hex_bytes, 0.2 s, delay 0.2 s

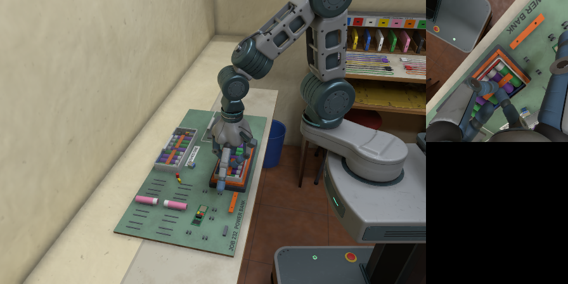R 33 624 749, -2 100 1, -97 -2 26, 0, tips 0 -9 157, 126 0 136, 0 7 156, -20 0 125. Base. Camera 686, -2 59 81, 100 3 0

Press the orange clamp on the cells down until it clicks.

7FF7FF80C800800800FFF80081C800800800800800800800800800800800800800
